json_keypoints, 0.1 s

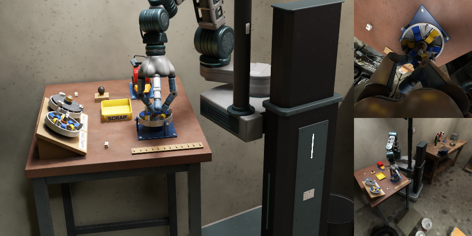R -4 432 92, -23 12 -97, -45 -89 0, 9, tips 0 -14 158, -23 0 99, 0 14 158, -126 0 136. Base. Camera -1363 1110 714, 81 -44 -40, -49 -87 -3
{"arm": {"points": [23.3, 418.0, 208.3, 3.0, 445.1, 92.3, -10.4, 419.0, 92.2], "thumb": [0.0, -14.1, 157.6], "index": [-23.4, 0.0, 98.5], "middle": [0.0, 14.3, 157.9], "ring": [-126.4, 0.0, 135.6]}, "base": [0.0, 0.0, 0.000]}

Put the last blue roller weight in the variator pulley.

{"arm": {"points": [35.1, 424.6, 201.1, 10.0, 444.8, 85.0, 2.5, 426.3, 85.2], "thumb": [0.0, -8.0, 154.8], "index": [-23.4, 0.0, 99.3], "middle": [0.0, 5.1, 153.2], "ring": [-125.7, 0.0, 135.8]}, "base": [0.1, 0.0, 0.000]}
